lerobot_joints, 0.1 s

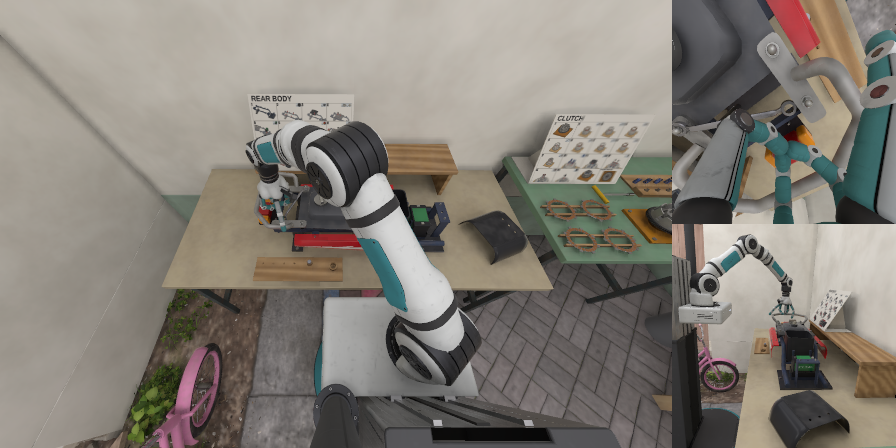R joints -40 42 82 2 56 -51, 532 405 225, -2 1 -100, 1 100 1, 0, tips 0 -7 124, 112 -36 129, 7 6 126, -5 5 125, -56 -19 147. Torso joints 713. Base. Head 0 57. Camera 12 189 906, 54 0 -84, 0 -100 0
{"j1.pos": -40.0, "j2.pos": 42.4, "j3.pos": 82.0, "j4.pos": 1.6, "j5.pos": 56.2, "j6.pos": -50.5, "grip.pos": 0, "thumb_x.pos": 0.0, "thumb_y.pos": -6.7, "thumb_z.pos": 123.9, "index_x.pos": 111.7, "index_y.pos": -35.9, "index_z.pos": 129.3, "middle_x.pos": 7.0, "middle_y.pos": 5.6, "middle_z.pos": 125.5, "ring_x.pos": -5.1, "ring_y.pos": 5.1, "ring_z.pos": 125.0, "little_x.pos": -56.5, "little_y.pos": -18.7, "little_z.pos": 147.0, "t1.pos": 713.3, "forward.pos": 0.0, "left.pos": 0.0, "turn_left.pos": 0.0, "pan.pos": 0.1, "tilt.pos": 57.0}

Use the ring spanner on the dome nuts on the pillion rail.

{"j1.pos": -38.8, "j2.pos": 42.1, "j3.pos": 81.9, "j4.pos": -1.1, "j5.pos": 55.6, "j6.pos": -42.8, "grip.pos": 0, "thumb_x.pos": 0.0, "thumb_y.pos": 0.2, "thumb_z.pos": 116.8, "index_x.pos": 111.7, "index_y.pos": -35.8, "index_z.pos": 129.3, "middle_x.pos": 1.0, "middle_y.pos": -0.4, "middle_z.pos": 118.6, "ring_x.pos": -1.3, "ring_y.pos": 0.7, "ring_z.pos": 120.7, "little_x.pos": -56.5, "little_y.pos": -18.2, "little_z.pos": 147.3, "t1.pos": 713.2, "forward.pos": 0.0, "left.pos": 0.0, "turn_left.pos": 0.0, "pan.pos": 0.0, "tilt.pos": 57.1}
